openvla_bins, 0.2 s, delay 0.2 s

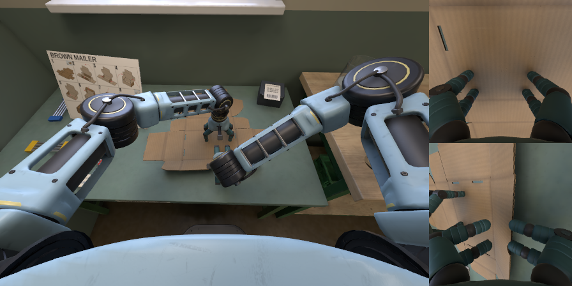R 27 80 581, -2 9 100, 3 100 -9, 23, tips 19 -21 109, 19 19 108, -19 19 108, -19 -21 109. L 17 -31 690, 0 50 86, -100 2 -2, 87, tips 17 52 131, 19 -51 130, -19 -48 132, -19 48 132. Base. Head 0 57. Camera 579, 0 -54 -84

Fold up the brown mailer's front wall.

128 128 128 128 128 128 47 128 128 128 128 129 129 128 129 129 128 128 128 128 128 128 128 128 128 163 128 128 128 128 128 128 128 128 128 128 128 128 128 128 128 128 128
